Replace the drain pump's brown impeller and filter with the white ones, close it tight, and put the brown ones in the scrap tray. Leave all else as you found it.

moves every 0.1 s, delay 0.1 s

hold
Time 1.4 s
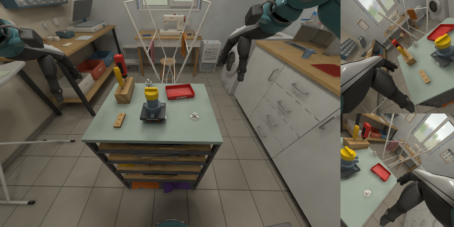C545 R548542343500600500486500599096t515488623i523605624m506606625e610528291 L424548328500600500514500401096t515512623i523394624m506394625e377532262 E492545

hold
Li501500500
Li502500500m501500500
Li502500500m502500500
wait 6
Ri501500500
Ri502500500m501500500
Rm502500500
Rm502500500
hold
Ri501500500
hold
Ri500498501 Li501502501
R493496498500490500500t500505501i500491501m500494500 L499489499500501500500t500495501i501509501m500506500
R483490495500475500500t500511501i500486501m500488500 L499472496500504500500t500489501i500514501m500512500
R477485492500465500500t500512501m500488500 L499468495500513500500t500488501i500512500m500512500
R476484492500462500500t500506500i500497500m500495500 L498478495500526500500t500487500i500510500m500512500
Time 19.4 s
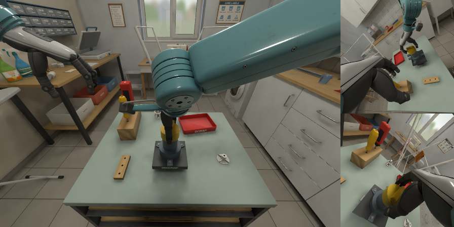C535 R499564320500600500518500598069t515505624i524589626m506589626e565492280 L436532323500600500409500458064t515493625i524414626m506414625e390542283 E500535

R499500499500554500500e457514509
R499500499500554500500e465531519
R499501499500553500500e472544525
R501502500500552500500e473538518
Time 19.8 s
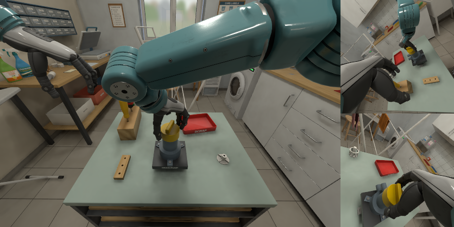C535 R499564319499600500583500555069t515505624i524589626m506589626e548499285 L436532323500600500409500458064t515493625i524414626m506414625e390542283 E500535

R501501500500536499500
R500500499500515499500
hold
Rt500502500m500498500
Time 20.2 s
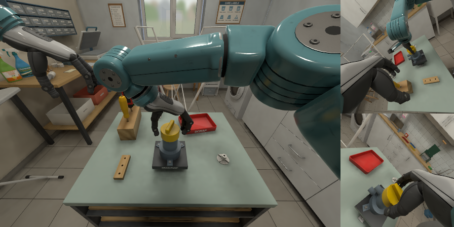C535 R499564319500600500599500516069t515505624i524589626m506589626e540509289 L436532323500600500409500458064t515493625i524414626m506414625e390542283 E500535

Rt500505500i500496500m500495500
Rt500505500
Rt500505500i500496500m500495500
Rt500505500i500496500m500495500
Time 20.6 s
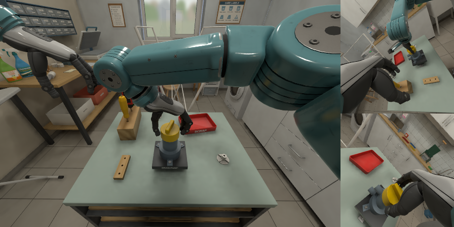C535 R499564319500600500599500516061t515509624i524585626m506584626e540509289 L436532323500600500409500458064t515493625i524414626m506414625e390542283 E500535

Rt500505500i500496500m500495500
Rt500499500i500496500m500494500
Rt500499500i500496500m500499500
Rt500504500i500499500m500498499
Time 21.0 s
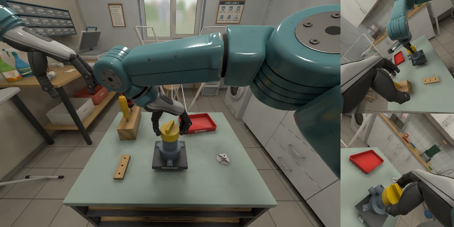C535 R499564319500600500599500516056t515510624i524582626m506580626e540509289 L436532323500600500409500458064t515493625i524414626m506414625e390542283 E500535

Rt501521498i500493499m500491497
Rt502535493i499486498m500484496
Rt503540489i498482496m500481494
R501500500500498500500
R501500500500482500500t503540489i498480497m499479494e513501504
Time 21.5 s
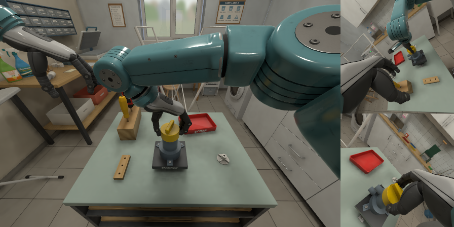C535 R499565319500600500599500516051t515513624i524580625m506579625e540509289 L436532323500600500409500458064t515493625i524414626m506414625e390542283 E500535

R501499501500462500500i499480497
R500499501500450500500e533488500
R500499501500447500500e538482495
R500500501500446500500
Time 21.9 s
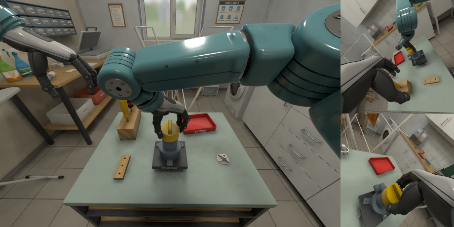C535 R499565319500600500580500559051t515513625i524580625m505579625e549507290 L436532323500600500409500458064t515493625i524414626m506414625e390542283 E500535

R500500500500446500500
R499499500499447500500e549506500
R499500500499447500500
R499500499500446500500
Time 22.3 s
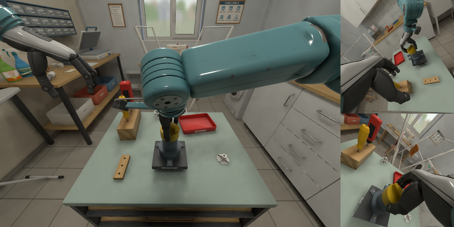C535 R499564319500600500514500599051t515513625i524580625m505579625e568505289 L436532323500600500409500458064t515493625i524414626m506414625e390542283 E500535

R499500499500446500500e542524499
R499500499500448500500
R499500498499450500500
R499499498499451500500
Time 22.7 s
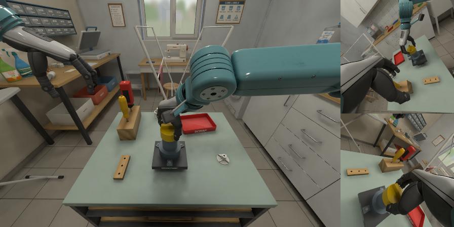C535 R499564319501600500440500580051t514513624i524580625m505579625e586515289 L436532323500600500409500458064t515493625i524414626m506414625e390542283 E500535

R499499498499451500500e504535509
R499500498500450500500
R499500498499448500500t506540488i498480496
R499499498499446500500
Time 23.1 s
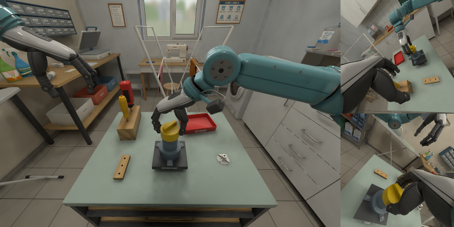C535 R499564319500600501402500520051t514513624i524580625m505579625e589529292 L436532323500600500409500458064t515493625i524414626m506414625e390542283 E500535

R500499498499446500500
R500499497500446500500e454503512
R500499497500445499500
R500499497500445499500e442492505
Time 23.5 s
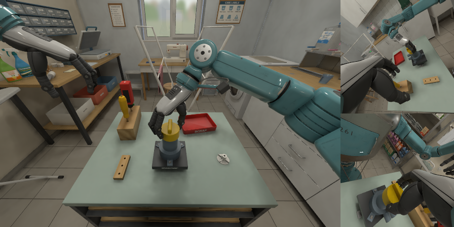C535 R499564319499600500416500445051t515513624i524580625m505579625e574535298 L436532323500600500409500458064t515493625i524414626m506414625e390542283 E500535

R501500497500445499500e443483499
R501499497500456499500t502523496i499489499m501488497e455479495
R501499498500477499500t500503500i500499500m500499500
Rt499500500i500502500m500502500
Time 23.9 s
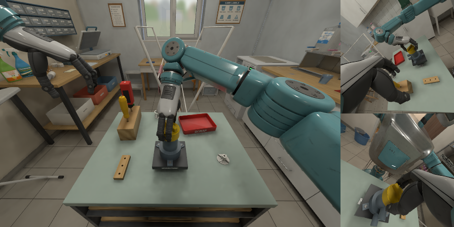C535 R499564319499600500476500403051t515512624i524579625m505578625e552530298 L436532323500600500409500458064t515493625i524414626m506414625e390542283 E500535

Rt499500500i500503500m499503500
Rt501500500i500503500m500503500
Rt501499500i500503500m500503500
Rt501494500i500507500m500507500
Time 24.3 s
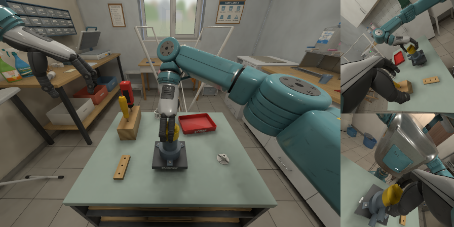C535 R499564319499600500482500402057t514509624i524582625m505581626e550529298 L436532323500600500409500458064t515493625i524414626m506414625e390542283 E500535

Rt501492500i500508500m501508500
Rt501495500i500505500m501505500
Rt500499500i500501500
Rt500502500i500499500
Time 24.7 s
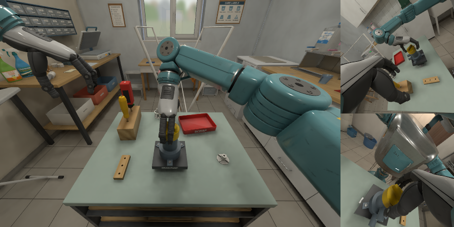C535 R499564319500600500481500402070t515504624i524589625m506589626e550529298 L436532323500600500409500458064t515493625i524414626m506414625e390542283 E500535

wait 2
Rt500501500
hold
R500500500500509500500
R500500500500530500500
R500500501500547500500e550502502
R501500500500553500500
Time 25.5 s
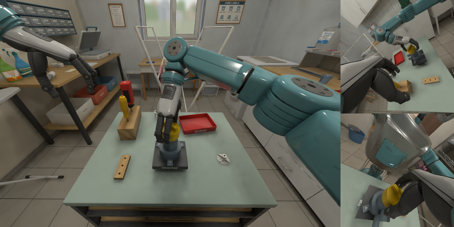C535 R499564319500600501455501411069t515504624i524589625m506589626e556530298 L436532323500600500409500458064t515493625i524414626m506414625e390542283 E500535

R500499500500554500500e557494491
R499500500500555501500
R500500500500555501500e546483483
R500499500500554501500
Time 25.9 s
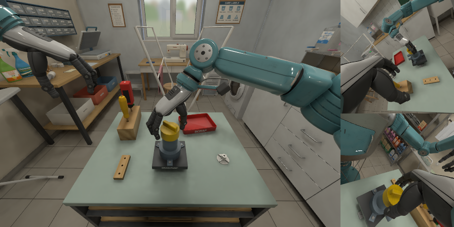C535 R499564319501600501405502470069t515504624i524589625m506589626e579527295 L436532323500600500409500458064t515493625i524414626m506414625e390542283 E500535

R500499500500552501500e523465479
R500499500500548502500e511457478
R500499500500546501500
R500499500500545501500
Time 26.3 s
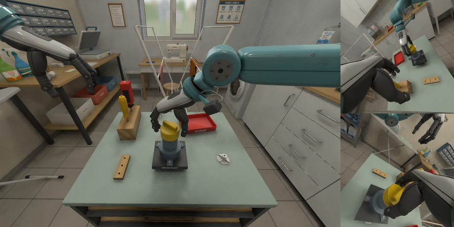C535 R499564319501600500410501543069t515504624i524589625m506589626e589513287 L436532323500600500409500458064t515493625i524414626m506414625e390542283 E500535

R500501500500545501500e478461484
R500500501500547501500
R500499500500551500500
R500499500500554500500
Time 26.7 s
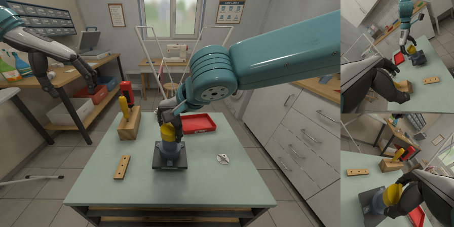C535 R499564319500600500456500590069t515504624i524589625m506589626e580497280 L436532324500600500409500458064t515493625i524414626m506414625e390542283 E500535

R500500501500554500500e454493502
R500500500500554500500
R500501500500554500500
R499499499501554500500e455510507
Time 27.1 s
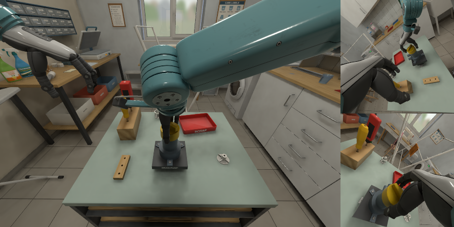C535 R499563319500600500534500594069t515504624i524589625m506589626e561491279 L436532323500600500409500458064t515493625i524414626m506414625e390542283 E500535

R499500498500554500500e465528519
R500501499500553500500e473542526
R501502500500553500500e476544523
R500501500500540500500
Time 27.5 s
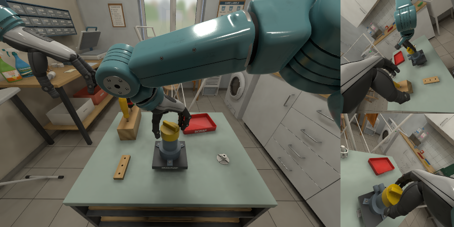C535 R499563319500600500591500542069t515504624i524589625m506589626e545501286 L436532323500600500409500458064t515493625i524414626m506414625e390542283 E500535

R500500500500518500500
R501500500500504500500
hold
R500500500t500505500i500495500m500495500
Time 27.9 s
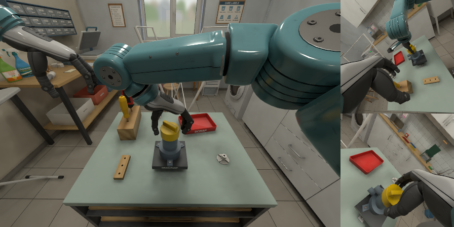C535 R499564319500600500599500516069t515504624i524589625m506589626e540509289 L436532323500600500409500458064t515493625i524414626m506414625e390542283 E500535

hold
Ri500495500m500495500
Rt500504500i500495500m500495500
Rt500504500i500495500m500495500
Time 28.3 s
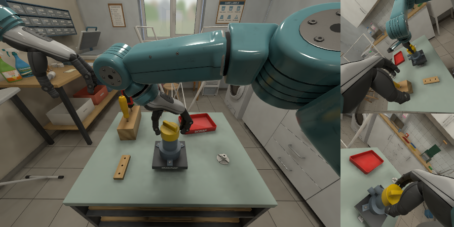C535 R499563319500600500599500517060t515509624i524584625m506583626e541508289 L436532323500600500409500458064t515493625i524414626m506414625e390542283 E500535

Rt500504500i500495500m500495500
Rt500499500i501500500m500495500
Rt500508500i500496500m500496499
Rt501524497i499489499m500490497
Rt503538491i498482497m500484495
R500501500500486500500t503540489i498481496m500482494
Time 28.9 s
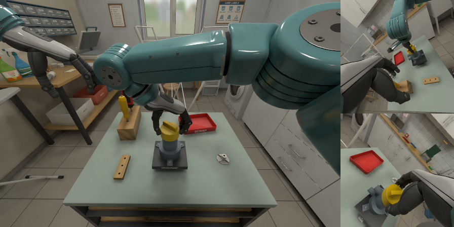C535 R499563319500600500599500517052t515512625i524580626m506579625e541508289 L436532323500600500409500458064t515493625i524414626m506414625e390542283 E500535

R500500501500465500500t503541489i498479496m500480494e522499505
R500500501500451500500t503540489i498478496e532490501
R500500501500447500500e536485497
R499500501500447500500
